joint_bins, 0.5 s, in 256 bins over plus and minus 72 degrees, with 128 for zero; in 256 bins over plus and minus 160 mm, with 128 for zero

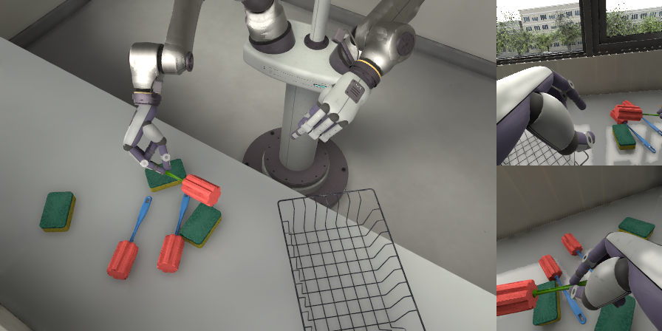R joints -10 47 62 -17 28 67, 763 -143 140, 25 69 -68, 81 -53 -23, 0, tips 16 42 136, 23 55 136, 6 32 79, -11 28 70. L joints -12 18 101 -51 1 65, 641 145 281, 36 -52 -78, -93 -13 -34, 18, tips 17 -22 137, 25 -76 137, 5 -36 97, -11 -30 86. Camera 1186 264 956, -51 -23 -83, -40 92 0

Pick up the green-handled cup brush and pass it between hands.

111 128 127 120 153 178 0 128 127 128 128 128 128 128 128 128 128 128 128 136 134 133 137 98 85 51 128 128 128 128 128 128 128 128 128 128 128 129
